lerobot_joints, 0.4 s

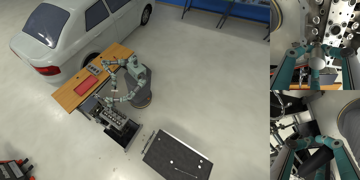R joints 106 33 -112 132 101 -87 -22, 417 -124 904, 25 -1 -97, -82 54 -21, 20, tips 0 -10 146, 11 3 147, -7 31 146. L joints 90 20 -76 56 118 -120 -51, 660 193 962, 10 2 -99, 58 81 7, 15, tips 0 24 145, 12 -3 146, -8 -4 145. Torso joints 321. Base. Camera 654 966 2515, -25 -43 -87, -78 62 -9
{"right_j1.pos": 105.8, "right_j2.pos": 33.3, "right_j3.pos": -112.3, "right_j4.pos": 131.6, "right_j5.pos": 101.5, "right_j6.pos": -87.1, "right_j7.pos": -21.7, "right_grip.pos": 14, "right_thumb_x.pos": 0.0, "right_thumb_y.pos": -10.3, "right_thumb_z.pos": 146.3, "right_index_x.pos": 10.7, "right_index_y.pos": 3.2, "right_index_z.pos": 146.6, "right_middle_x.pos": -7.1, "right_middle_y.pos": 31.3, "right_middle_z.pos": 146.3, "left_j1.pos": 89.7, "left_j2.pos": 20.1, "left_j3.pos": -76.5, "left_j4.pos": 55.8, "left_j5.pos": 118.3, "left_j6.pos": -119.5, "left_j7.pos": -50.9, "left_grip.pos": 10, "left_thumb_x.pos": 0.0, "left_thumb_y.pos": 23.6, "left_thumb_z.pos": 145.2, "left_index_x.pos": 12.5, "left_index_y.pos": -3.4, "left_index_z.pos": 146.0, "left_middle_x.pos": -8.4, "left_middle_y.pos": -4.4, "left_middle_z.pos": 145.3, "t1.pos": 321.2, "forward.pos": 0.0, "left.pos": 0.0, "turn_left.pos": 0.0}

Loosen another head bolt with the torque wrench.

{"right_j1.pos": 104.5, "right_j2.pos": 39.4, "right_j3.pos": -110.2, "right_j4.pos": 123.8, "right_j5.pos": 103.1, "right_j6.pos": -86.2, "right_j7.pos": -39.1, "right_grip.pos": 3, "right_thumb_x.pos": 0.0, "right_thumb_y.pos": -9.5, "right_thumb_z.pos": 146.2, "right_index_x.pos": 5.2, "right_index_y.pos": 6.7, "right_index_z.pos": 145.6, "right_middle_x.pos": 8.6, "right_middle_y.pos": -29.0, "right_middle_z.pos": 122.9, "left_j1.pos": 90.0, "left_j2.pos": 20.2, "left_j3.pos": -77.1, "left_j4.pos": 55.4, "left_j5.pos": 118.6, "left_j6.pos": -118.8, "left_j7.pos": -45.8, "left_grip.pos": 19, "left_thumb_x.pos": -1.0, "left_thumb_y.pos": -11.4, "left_thumb_z.pos": 122.3, "left_index_x.pos": -17.5, "left_index_y.pos": 17.2, "left_index_z.pos": 118.0, "left_middle_x.pos": 17.6, "left_middle_y.pos": 22.6, "left_middle_z.pos": 116.3, "t1.pos": 321.4, "forward.pos": 0.0, "left.pos": 0.0, "turn_left.pos": 0.0}
